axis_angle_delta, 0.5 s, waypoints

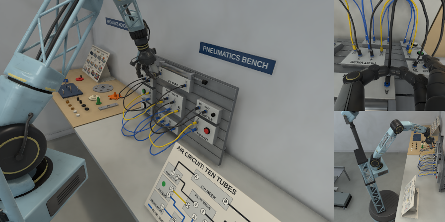R 850 -62 356, 28 -18 -94, 53 85 0, 0, tips 0 -11 158, 30 94 176, 0 7 160, -30 94 177. Base. Camera -202 -471 769, 84 25 -49, 31 -95 5

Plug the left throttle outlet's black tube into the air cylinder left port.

position: 1.1 -0.7 -0.2; rotation: -0.43 0.23 -0.87 0.5; thumb: 0.0 0.9 -0.5; index: 0.0 0.0 0.0; middle: 0.0 -1.5 -0.9; ring: 0.0 0.0 0.0
base: 0.0 0.0 0.0
